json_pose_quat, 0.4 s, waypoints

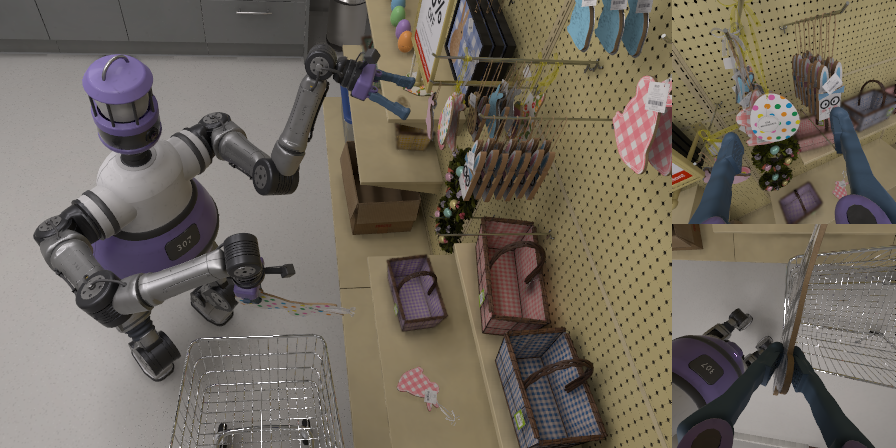R 541 -67 1167, -3 14 -99, 54 -83 -13, 3. L 545 423 1447, 85 46 -24, 49 -87 7, 100. Camera 1007 -469 2306, -33 48 -81, 76 65 8
{"right": {"position": [0.541, -0.067, 1.167], "rotation": [0.073, -0.956, -0.283, -0.007], "gripper": 0.003}, "left": {"position": [0.545, 0.423, 1.447], "rotation": [0.130, -0.754, -0.221, -0.604], "gripper": 0.100}}

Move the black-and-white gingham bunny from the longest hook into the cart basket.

{"right": {"position": [0.538, -0.160, 1.078], "rotation": [-0.106, -0.959, -0.222, 0.143], "gripper": 0.000}, "left": {"position": [0.547, 0.437, 1.440], "rotation": [0.213, -0.713, -0.243, -0.622]}}
